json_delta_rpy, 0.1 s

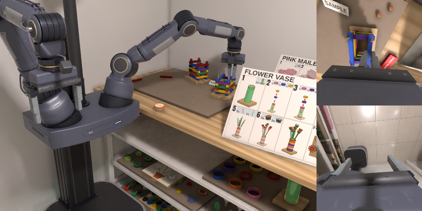R 428 -317 1089, 0 0 -100, 0 -100 0, 110. L 336 695 947, 0 0 -100, 97 26 0, 11. Base. Camera 1147 -650 1426, -65 65 -39, 70 71 0

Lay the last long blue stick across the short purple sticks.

{"left": {"position": {"x": 0.0, "y": 0.3, "z": -0.9}, "grip": 0.08}}
